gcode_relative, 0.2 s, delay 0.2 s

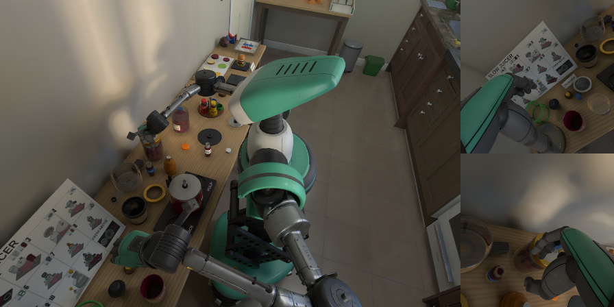R 510 -134 182, -1 0 -100, 71 -70 0, 40, tips 15 20 124, 24 74 125, 6 74 126, -10 40 66, -22 39 60. L 345 391 355, 0 0 -100, -94 34 0, 96, tips 15 12 123, 21 -106 124, 4 -106 125, -13 -107 122, -28 -104 102. Base. Camera 165 606 996, 0 -66 -75, -100 -5 6

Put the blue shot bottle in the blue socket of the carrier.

T1 G91 G1 X4.2 Y7.1 Z-22.2 A-0.4 B0.1 C-1.5 S39.8
